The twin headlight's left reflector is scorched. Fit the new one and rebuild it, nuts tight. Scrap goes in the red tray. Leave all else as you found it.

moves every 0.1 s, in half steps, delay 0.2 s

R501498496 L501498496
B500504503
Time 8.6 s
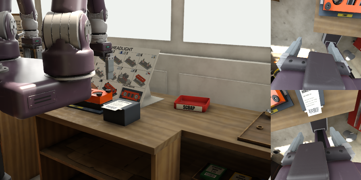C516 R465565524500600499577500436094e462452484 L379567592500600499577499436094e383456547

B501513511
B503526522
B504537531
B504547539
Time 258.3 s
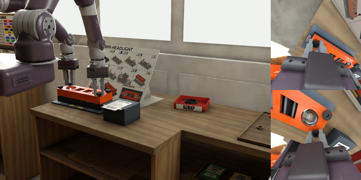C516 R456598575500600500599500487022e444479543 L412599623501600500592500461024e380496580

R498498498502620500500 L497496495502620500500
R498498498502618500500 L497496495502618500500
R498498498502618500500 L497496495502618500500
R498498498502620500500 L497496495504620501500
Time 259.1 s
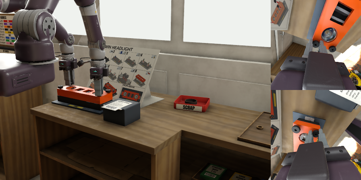C516 R456598575500600499465499406022e445479543 L413599623501600499442500419024e380496580

R498498500502618500500 L496496497504618501500
R498498500502616500500 L498496498502616500500
R498498500500616498500 L498496498502618500500
R498498500500600498500 L498496498502600500500
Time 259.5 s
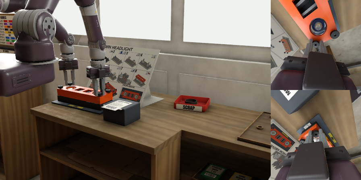C516 R456598575499600499405499469022e445479543 L412599623500600499400500495024e380496580

R498498500502554498500 L498496498502554500500
hold
R498498500500502500500
L498496498500500500500
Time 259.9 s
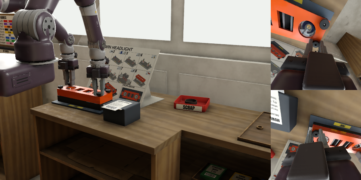C516 R456598575500600500401500514022e445479543 L412599623500600500409500541024e380496580

hold
hold
R498498500500498500513 L498496498500500500511
hold
hold
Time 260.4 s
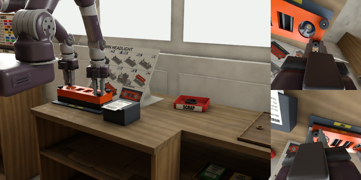C516 R456598575500600499401500515022e445479543 L412599623500600500409500541024e380496580

hold
R498498498500482500500 L498498498500480500500
R498498498500436500500 L498498498500434500500
R498498498500398500500 L498498500498398500500
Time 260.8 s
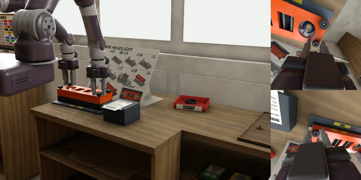C516 R456598575500600499401500513035e445479543 L412598623500600500408500539035e380496580

R498498498500384500500 L498498500498386498500
R498498498502382500500 L498498498500382500500
R498498498502382500500 L498498498500380500500
R500498498500382500500 L500498498498382500500
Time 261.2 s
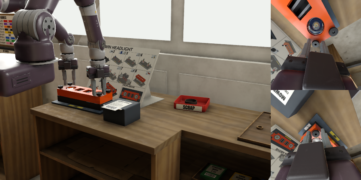C516 R456598575500600499419499442035e445479543 L412598623501600500406501466035e380496580

R498498498500382500500 L498498498498384500500
R498498500500382500500 L498498498498382500500
R498498498500380498500 L498498498500380500500
R498498498500382498500 L498498498500380500500
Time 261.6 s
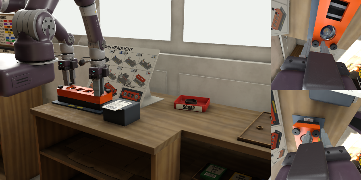C516 R456598575499600500483500401035e445479543 L412598623500600500457500410035e380496580

R498498498500384500500 L498498498498382500500
R498498498500382500500 L498498498498382498500
R500498500500382500500 L498498500498384498500
R498498500498380500500 L498498498498382500500
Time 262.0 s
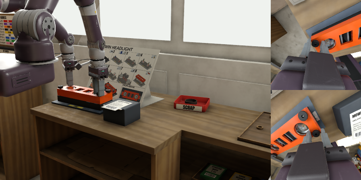C516 R456598575500600500574500433035e445479543 L412598623500600500554500416035e380496580

R498498498498380498500 L498498498498380500500
R498498498500382498500 L498498498500380500500
R498498498500382500500 L498498498500382500500
R498498498500382500500 L498498498498384498500
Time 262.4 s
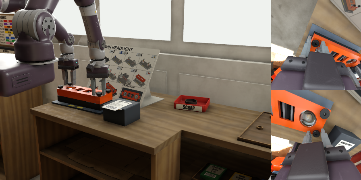C516 R456598575500600500598500517035e444479543 L412598623500600500600500491035e380496580

R500498498500380500500 L498498500498380498500
R500498498500382500500 L498498500498380500500
R498500500500382500500 L498498498498382500500
R498500500500382500500 L500498498500384500500
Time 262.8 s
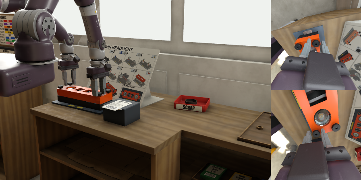C516 R456598575500600500548501588035e445479543 L412598623501600500569500572035e380496580

R498498498500380500500 L498498498500382500500
R498496498502382500500 L498498498500382500500
R498498498502384500500 L498498498500382500500
R498498498500400498500 L498498498500400498500
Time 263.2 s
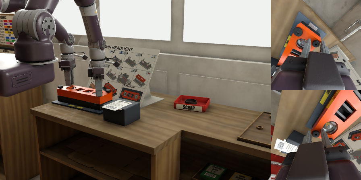C516 R456598575499600499461500592035e445479543 L412598623500600500488500599035e380496580

R498498498500446498500 L498498500500446498500
R498498500500484500500 L498498500500484500500
hold
hold
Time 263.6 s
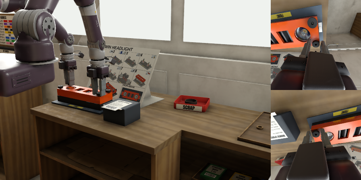C516 R456598575500600500417500556035e444479543 L412598623501600500435500576035e380496580

R500498498500502500465 L498498498500500500465
hold
hold
hold
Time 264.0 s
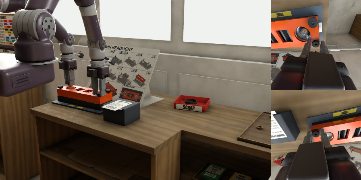C516 R456598575500600499418500557024e445479543 L412598623500600500435500576023e380496580

R498498498502518500500 L498498498500520500500
R498498498502564500500 L498498498500566500500
R498498498500602500500 L498498498502602500500
R498498498500616500500 L498498498502616500500
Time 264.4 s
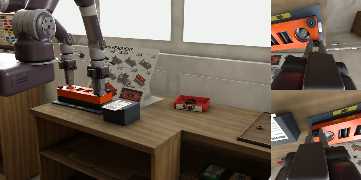C516 R456598575500600500432500573024e445479543 L412598623500600500454500589023e380496580

R498498498500618500500 L498498498502618500500
R498498498500618500500 L499498496502618500500
R498498498500620500500 L499498496502620500500
R498498498500620500500 L499498496500620500500
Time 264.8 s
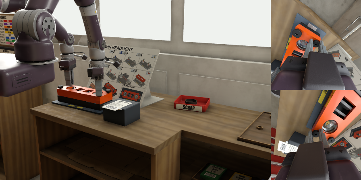C516 R456598575500600500513500599024e445479543 L412598623500600500539500592023e380496580

R498498498500618500500 L499498496500618500500
R498498498500618500500 L499498496502618500500
R498498498500618500500 L499498496502618500500
R498498498500620500500 L499498496502620500500
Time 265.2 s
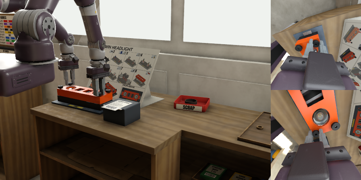C516 R456598575500600500585500552024e445479543 L412598623501600500596499527023e380496580

R498498498500618500500 L499498496500618502500
R498498498500618500500 L499498496502618502500
R498498498500618500500 L499498496502618500500
R498498498500616500500 L499498496502616500500
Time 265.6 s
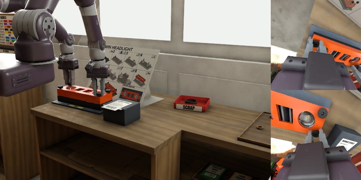C516 R456598575500600499593500465024e445479543 L412598623501600500581499441023e380496580

R498498498500618500500 L499498496502618500500
R498498498500618500500 L499498496502618500500
R498498498500620500500 L499498496504620501500
R498498498500618500500 L498498498504618501500
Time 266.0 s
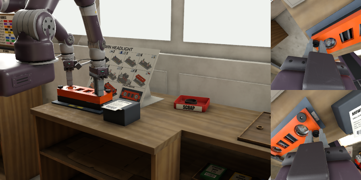C516 R456598575500600499531500405024e445479543 L412599623501600499505499400023e380496580

R498498498500618500500 L498498498502620500500
R498498498500618500500 L498498498502620500500
R498498498500618500500 L498498498502618500500
R498498498500618500500 L498498498502618500500
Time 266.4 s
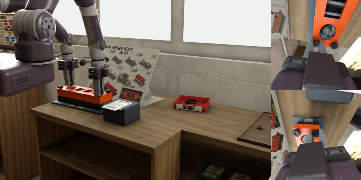C516 R456598575499600500446499416024e445479543 L412599623500600499425500434022e380496580

R498498498500620500500 L498498498504620499500
R498500498500618500500 L498498498502618498500
R498500498500600500500 L498498498502600500500
R498498498500556500500 L498498498502554500500
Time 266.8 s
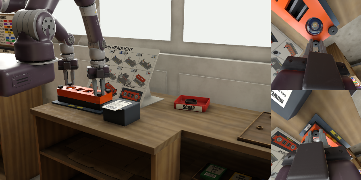C516 R456598575500600500401500489024e445479543 L412599623500600500401500517022e380496580

L498498498500516500500
hold
hold
R498498498500500500511 L498498498500500500513
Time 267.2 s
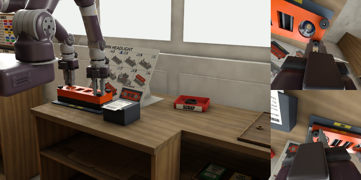C516 R456598575500600500401500514024e445479543 L412599623500600500409500541022e380496580

hold
hold
L498498498
R498500500500482500500 L498498498500480500500
R498498500500436500500 L498498498500434500500
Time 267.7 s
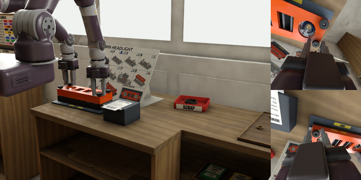C516 R456598575500600500401500514035e445479543 L412599623500600500409500541035e380496580

R498498498500398500500 L498498498500398500500
R498498498500384500500 L498498498500384498500
R498498498500380500500 L498498498498380498500
R500498498502382500500 L498498500498382500500
